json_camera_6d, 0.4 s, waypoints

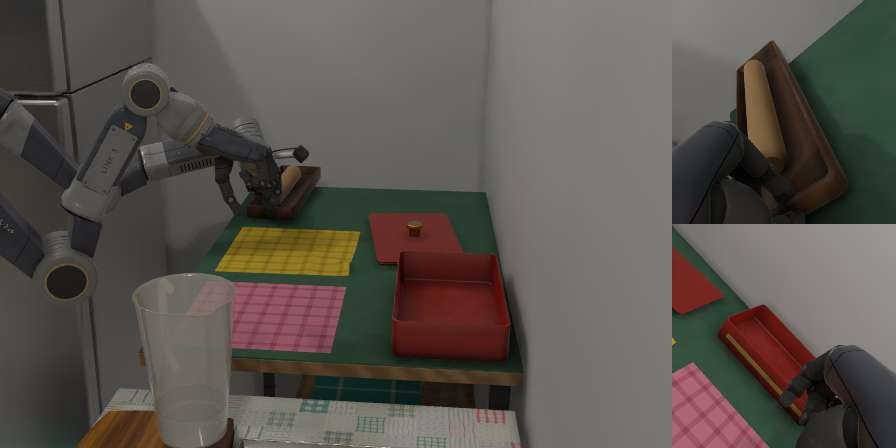R -123 -34 1301, 19 91 36, 96 -25 12, 28, tips 15 17 125, 15 77 125, 6 44 74, -10 40 66, -22 39 60. L -142 -32 1841, 1 89 46, -12 46 -88, 0, tips 15 -33 124, 18 -47 124, 6 -45 63, -10 -42 56, -22 -42 51. Base. Camera 590, 0 -95 -32
{"right": {"position": [-0.123, -0.034, 1.301], "rotation": [-0.202, -0.318, 0.926, 0.961, -0.249, 0.124], "gripper": 0.028, "thumb": [0.015, 0.017, 0.125], "index": [0.015, 0.077, 0.125], "middle": [0.006, 0.044, 0.074], "ring": [-0.010, 0.040, 0.066], "little": [-0.022, 0.039, 0.060]}, "left": {"position": [-0.142, -0.032, 1.841], "rotation": [0.993, 0.044, -0.111, -0.119, 0.456, -0.882], "gripper": 0.000, "thumb": [0.015, -0.033, 0.124], "index": [0.018, -0.047, 0.124], "middle": [0.006, -0.045, 0.063], "ring": [-0.010, -0.042, 0.056], "little": [-0.022, -0.042, 0.051]}, "base": [0.000, 0.000, 0.000]}

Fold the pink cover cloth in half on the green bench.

{"right": {"position": [-0.123, -0.034, 1.300], "rotation": [-0.202, -0.318, 0.926, 0.961, -0.249, 0.124], "gripper": 0.028, "thumb": [0.015, 0.017, 0.125], "index": [0.015, 0.077, 0.125], "middle": [0.006, 0.044, 0.075], "ring": [-0.010, 0.040, 0.066], "little": [-0.021, 0.039, 0.060]}, "left": {"position": [-0.142, -0.032, 1.843], "rotation": [0.993, 0.043, -0.113, -0.120, 0.459, -0.880], "gripper": 0.000, "thumb": [0.017, -0.052, 0.116], "index": [0.021, -0.029, 0.115], "middle": [0.006, -0.045, 0.063], "ring": [-0.011, -0.043, 0.056], "little": [-0.022, -0.042, 0.051]}, "base": [0.000, 0.000, 0.000]}
